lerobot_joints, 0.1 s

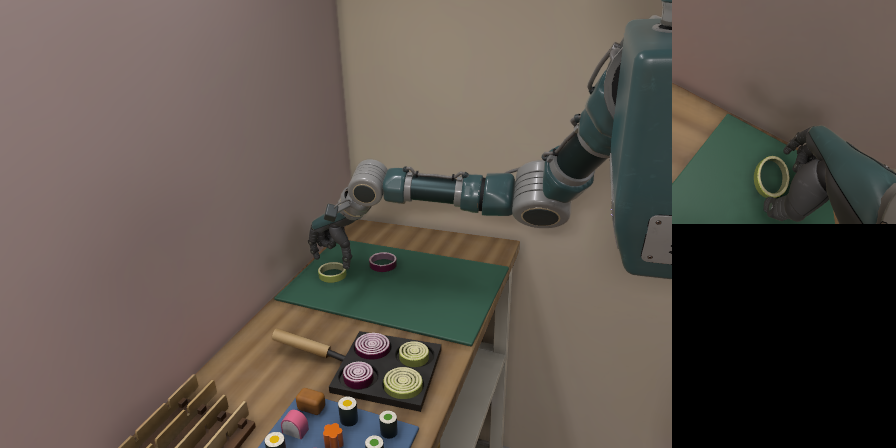R joints 24 33 -15 77 21 -59 23, 624 -349 55, 1 -1 -100, 97 -26 1, 44, tips 15 6 124, 15 88 125, 7 43 74, -10 40 66, -21 39 59. Torso joints 797. Base. Camera 149 622 660, 38 -82 -43, -92 -38 -9
{"j1.pos": 23.9, "j2.pos": 33.2, "j3.pos": -15.2, "j4.pos": 76.5, "j5.pos": 21.4, "j6.pos": -59.0, "j7.pos": 23.5, "grip.pos": 46, "thumb_x.pos": 15.0, "thumb_y.pos": 6.2, "thumb_z.pos": 124.3, "index_x.pos": 15.1, "index_y.pos": 88.0, "index_z.pos": 125.5, "middle_x.pos": 6.5, "middle_y.pos": 43.4, "middle_z.pos": 74.0, "ring_x.pos": -10.0, "ring_y.pos": 40.4, "ring_z.pos": 66.1, "little_x.pos": -21.3, "little_y.pos": 38.8, "little_z.pos": 59.4, "t1.pos": 797.4, "forward.pos": 0.0, "left.pos": 0.0, "turn_left.pos": 0.0}

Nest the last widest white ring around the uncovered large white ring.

{"j1.pos": 24.4, "j2.pos": 33.1, "j3.pos": -15.2, "j4.pos": 75.5, "j5.pos": 21.5, "j6.pos": -58.4, "j7.pos": 23.0, "grip.pos": 47, "thumb_x.pos": 14.9, "thumb_y.pos": 6.8, "thumb_z.pos": 124.3, "index_x.pos": 15.2, "index_y.pos": 87.6, "index_z.pos": 125.5, "middle_x.pos": 6.5, "middle_y.pos": 43.4, "middle_z.pos": 73.5, "ring_x.pos": -10.0, "ring_y.pos": 40.4, "ring_z.pos": 65.5, "little_x.pos": -21.0, "little_y.pos": 38.9, "little_z.pos": 59.5, "t1.pos": 797.4, "forward.pos": 0.0, "left.pos": -0.1, "turn_left.pos": 0.0}
